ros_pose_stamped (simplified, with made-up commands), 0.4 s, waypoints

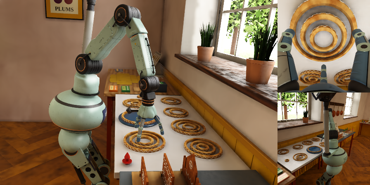R 291 -304 853, 0 1 -100, 50 87 1, 142, tips 0 -85 145, 73 42 146, -73 42 146. Base. Camera 134 -1335 1359, 10 96 -28, 99 -9 5
pose: {position: {x: 0.2908, y: -0.3035, z: 0.8526}, orientation: {x: -0.259, y: -0.966, z: -0.004, w: 0.004}}
gripper: {position: 0.1421}
thumb: {thumb_x: 0.0000, thumb_y: -0.0847, thumb_z: 0.1454}
index: {index_x: 0.0726, index_y: 0.0419, index_z: 0.1456}
middle: {middle_x: -0.0732, middle_y: 0.0421, middle_z: 0.1455}
base: {forward: 0.0000, left: 0.0000, turn_left: 0.000}

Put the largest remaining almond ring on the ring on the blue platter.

pose: {position: {x: 0.2887, y: -0.3036, z: 0.8314}, orientation: {x: -0.259, y: -0.966, z: -0.004, w: 0.004}}
thumb: {thumb_x: 0.0000, thumb_y: -0.0847, thumb_z: 0.1453}
index: {index_x: 0.0728, index_y: 0.0419, index_z: 0.1454}
middle: {middle_x: -0.0735, middle_y: 0.0424, middle_z: 0.1454}
base: {forward: -0.0001, left: -0.0002, turn_left: 0.000}
